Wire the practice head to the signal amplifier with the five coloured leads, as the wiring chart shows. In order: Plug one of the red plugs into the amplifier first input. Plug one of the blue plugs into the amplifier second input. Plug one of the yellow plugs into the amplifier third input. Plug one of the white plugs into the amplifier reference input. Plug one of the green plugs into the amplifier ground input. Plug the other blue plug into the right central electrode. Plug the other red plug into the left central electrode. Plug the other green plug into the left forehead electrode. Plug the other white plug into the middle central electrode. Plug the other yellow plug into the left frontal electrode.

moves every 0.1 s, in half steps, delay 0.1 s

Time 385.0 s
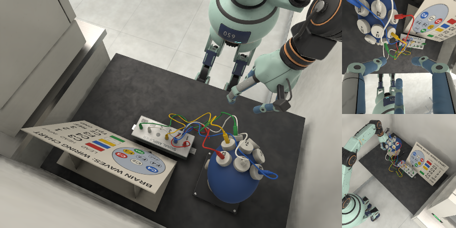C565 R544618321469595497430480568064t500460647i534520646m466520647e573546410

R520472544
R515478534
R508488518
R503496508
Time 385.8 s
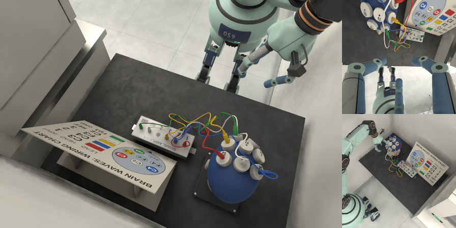C565 R550609334470595498430479568063t500460647i534520646m466520647e575538421

hold
hold
hold
hold
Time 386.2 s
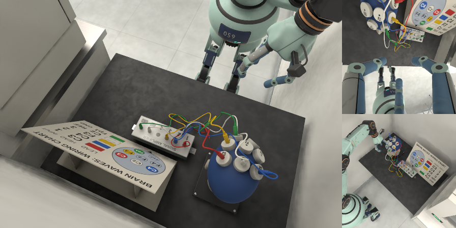C565 R550609334470595498430479568063t500460647i534520646m466520647e575538421

done
